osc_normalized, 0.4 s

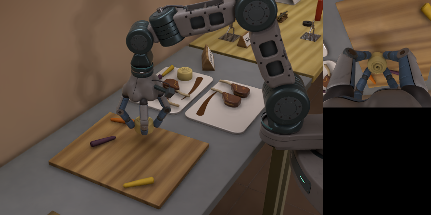R 602 -53 77, 0 0 -100, 100 4 0, 50, tips 0 -34 157, 34 0 157, 0 34 157, -34 0 157. Base. Camera 575 990 772, -2 -85 -53, -100 3 -1

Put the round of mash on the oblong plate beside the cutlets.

[-0.450, -0.258, 0.035, -0.001, -0.004, -0.034, 0.57, 0.000, 0.000, 0.000, 0.000, 0.000, 0.000, 0.000, 0.000, 0.000, 0.000, 0.000, 0.000, 0.000, 0.000, 0.000]
